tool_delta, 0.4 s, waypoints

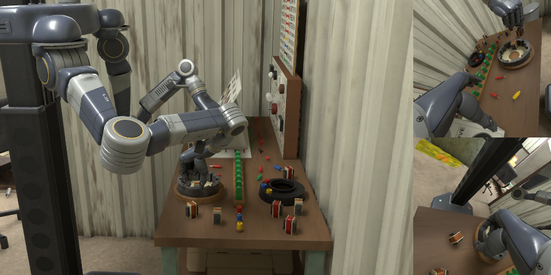R -40 503 1045, 3 100 8, -83 -2 55, 14, tips 15 27 124, 15 67 126, 7 44 70, -10 42 62, -22 40 55. L -5 463 1366, 0 100 -1, -66 1 75, 96, tips 15 12 123, 21 -106 124, 4 -106 125, -13 -107 122, -28 -104 102. Base. Camera 583, 0 33 94, 100 1 0

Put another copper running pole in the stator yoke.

R540481500504508550501t499500500i499499500m500500503r500499502l500500503 L500500499500500499500 B500500500
